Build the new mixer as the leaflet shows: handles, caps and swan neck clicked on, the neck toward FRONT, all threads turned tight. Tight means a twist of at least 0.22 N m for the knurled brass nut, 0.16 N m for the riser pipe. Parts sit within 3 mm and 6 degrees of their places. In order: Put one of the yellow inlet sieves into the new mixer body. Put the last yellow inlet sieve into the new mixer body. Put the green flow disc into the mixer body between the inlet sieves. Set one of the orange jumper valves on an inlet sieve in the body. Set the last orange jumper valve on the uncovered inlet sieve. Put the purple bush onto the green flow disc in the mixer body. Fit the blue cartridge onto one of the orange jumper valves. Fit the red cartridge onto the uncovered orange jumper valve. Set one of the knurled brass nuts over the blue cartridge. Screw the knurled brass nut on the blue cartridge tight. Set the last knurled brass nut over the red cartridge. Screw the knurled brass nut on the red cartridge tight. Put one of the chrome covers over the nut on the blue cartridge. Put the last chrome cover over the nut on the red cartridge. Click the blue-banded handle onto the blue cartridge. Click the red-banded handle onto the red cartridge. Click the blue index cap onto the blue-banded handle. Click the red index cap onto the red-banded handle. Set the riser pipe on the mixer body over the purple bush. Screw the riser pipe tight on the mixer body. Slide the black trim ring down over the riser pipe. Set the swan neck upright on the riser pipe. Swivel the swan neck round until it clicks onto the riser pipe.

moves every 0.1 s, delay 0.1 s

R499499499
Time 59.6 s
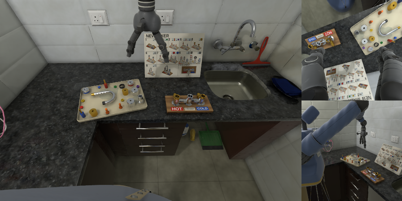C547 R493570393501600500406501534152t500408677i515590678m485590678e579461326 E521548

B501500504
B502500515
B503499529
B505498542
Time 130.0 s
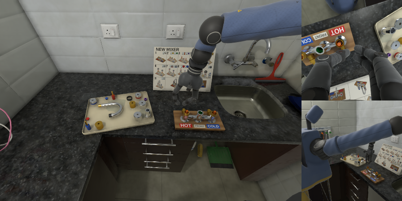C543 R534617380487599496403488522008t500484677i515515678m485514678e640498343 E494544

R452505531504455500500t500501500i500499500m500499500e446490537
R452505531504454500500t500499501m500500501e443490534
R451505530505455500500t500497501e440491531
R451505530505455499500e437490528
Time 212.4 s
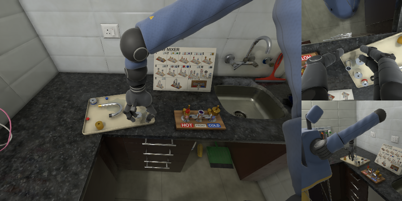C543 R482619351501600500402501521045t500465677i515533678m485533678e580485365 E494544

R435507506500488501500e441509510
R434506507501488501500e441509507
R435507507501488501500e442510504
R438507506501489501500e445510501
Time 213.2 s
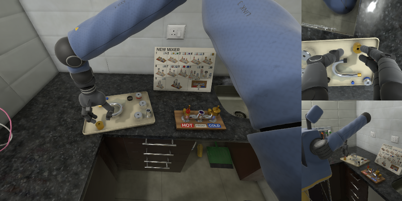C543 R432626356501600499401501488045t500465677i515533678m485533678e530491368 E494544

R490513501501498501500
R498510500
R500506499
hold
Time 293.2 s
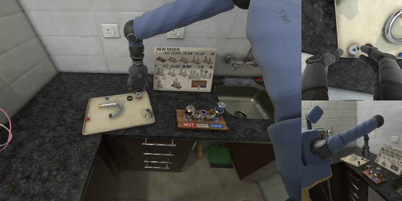C543 R477628416500600499402500481047t500464676i515534678m485534678e567498373 E494544

R497511501
R499506500
R499502499
hold
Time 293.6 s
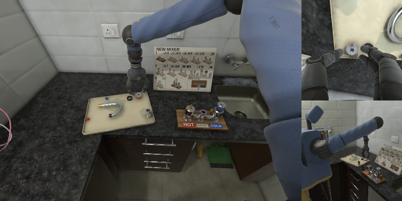C543 R476632417500600500402500480047t500464676i515534678m485534678e566501374 E494544

R499499499
hold
hold
hold
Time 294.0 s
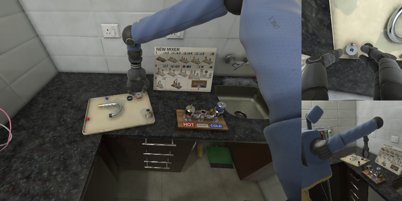C543 R476632417500600500402500480047t500464676i515534678m485534678e566501374 E494544

hold
R500499498
hold
hold
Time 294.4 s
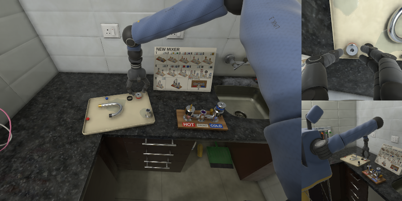C543 R476632417500600500402500480047t500464676i515534678m485534678e566501374 E494544

hold
hold
hold
hold
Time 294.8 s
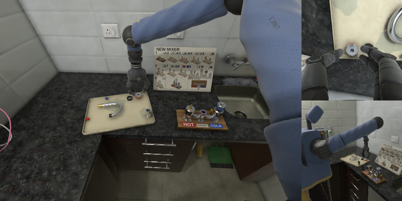C543 R476632417500600500402500480047t500464676i515534678m485534678e566501374 E494544

R499502500
R499506500
R499512500
R499515500
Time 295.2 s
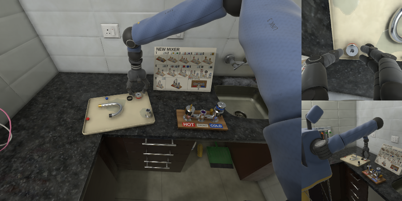C543 R476635417500600500402500480047t500464676i515534678m485534678e565503375 E494544

R500512500
R500507499e499506502
R499503498e499503501
R499500498e499503501
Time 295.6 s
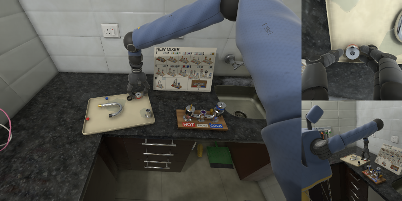C543 R476639417500600500402500480047t500464676i515534678m485534678e565505376 E494544

Re499503501
Rt500504500i500497500m500496500
Ri500496500
Rt500504500m500496500
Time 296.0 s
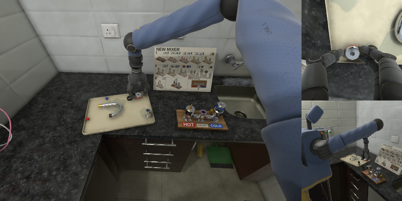C543 R476639417500600500402500480042t500467676i515532678m485531678e565505376 E494544

Rt500504500i500496500m500496500
Rt500504500i500496500m500496500
Rt500504500i500496500m500496500
Rt500499500i500496500m500496500
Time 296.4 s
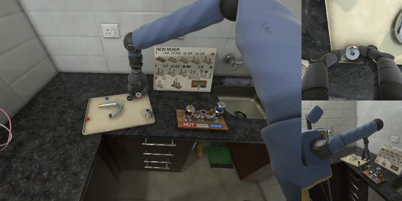C543 R476639417500600500402500480035t500471676i515529678m485528678e565505376 E494544

Rt500503499i500498499m500498499
Rt500511497i500493498m500493498
Rt500519494i500489497m500489497
Rt500520493i500487496m500487496
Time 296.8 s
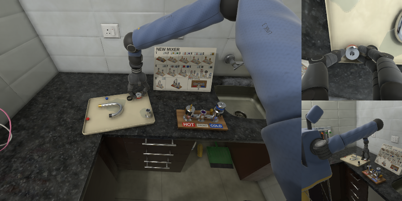C543 R476640417500600500402500480032t500472676i515527677m485527678e565505376 E494544

Ri500486496m500485496
Ri500485496
hold
hold
